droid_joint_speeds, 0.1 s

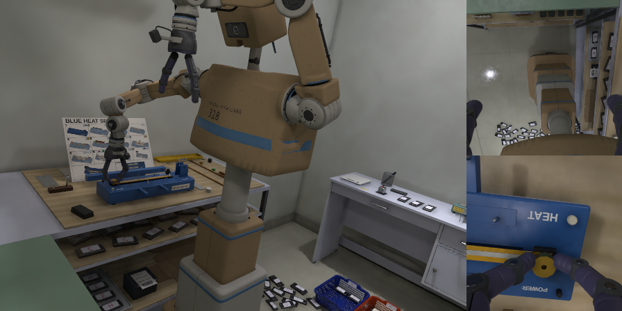R joints 32 73 -52 110 -77 -20 115, 256 -445 94, 0 1 -100, 100 7 0, 15, tips 0 -16 145, 0 16 146. L joints 158 -8 -130 81 -48 74 -87, 342 60 523, 0 0 -100, 0 -100 0, 126, tips 0 75 146, 0 -74 147. Torso joints 657. Base. Camera 822 755 600, -69 -67 -25, -72 68 15

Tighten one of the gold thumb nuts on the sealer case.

[0.00, 0.00, 0.00, -0.01, 0.01, 0.00, -0.01, 1.00, 0.000, 0.000, 0.000, 0.000, 0.000, 0.000, 0.00, -0.01, 0.00, -0.01, 0.00, 0.00, 0.00, 0.00, 0.000, 0.000, 0.000, 0.000, 0.000, 0.000, 0.000, 0.000, 0.000, 0.00]
